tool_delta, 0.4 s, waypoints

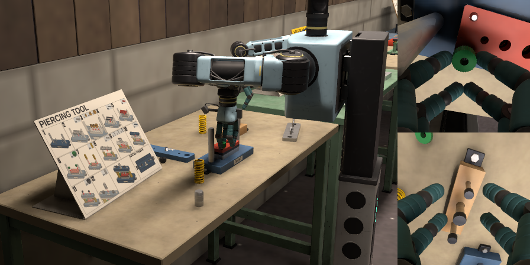R 157 545 2107, 0 100 0, 97 0 -26, 38, tips 19 -27 131, 19 27 131, -19 27 131, -19 -27 131. L 92 579 1715, 0 100 0, 32 0 95, 22, tips 19 19 130, 19 -19 131, -19 -7 127, -19 7 127. Base. Camera 665, 0 30 95, 100 1 0

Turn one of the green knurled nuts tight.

R500500500500500500501t500500500i500500500m500500500r500500500 L505512500500501415504t500502500i500498500m500498500r500502500 B500500500
